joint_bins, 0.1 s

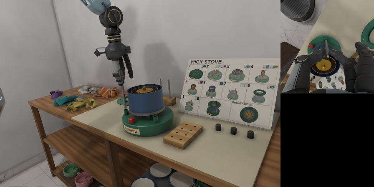R joints -22 27 -15 114 13 39 -51, 644 107 244, 2 3 -100, 64 76 4, 6, tips 0 -15 175, 30 95 177, 0 14 178, -30 95 176. Torso joints 597. Camera 294 -673 419, 47 83 -28, 85 -52 -12

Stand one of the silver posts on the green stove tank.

130 128 129 129 130 126 125 0 128 128 128 128 128 128 128 128 128 128 128 128 128
